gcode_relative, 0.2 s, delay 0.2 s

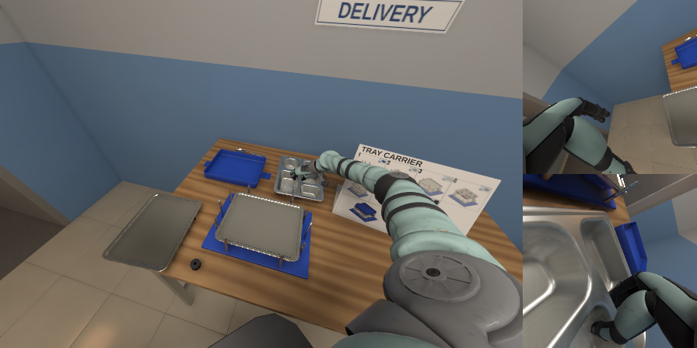R 581 -508 27, 29 -24 -93, 63 77 0, 24, tips 12 19 104, 17 56 105, 3 55 105. L 466 311 469, 0 0 -100, -100 0 0, 81, tips 13 10 103, 18 -89 104, 3 -90 105. Base. Head -27 37. Camera 126 -40 615, 64 -36 -68, -45 -89 5

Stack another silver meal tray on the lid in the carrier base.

T1 G91 G1 X0.2 Y-0.3 Z24.3 A0.0 B0.0 C0.0 S9.2
T1 M100 (thumb) -0.2 5.1 -3.0
T1 M100 (index) -0.8 -2.9 -1.9
T1 M100 (middle) -0.2 -1.3 0.1
T2 G91 G1 X0.0 Y0.0 Z0.0 A0.1 B0.0 C0.0 S80.6
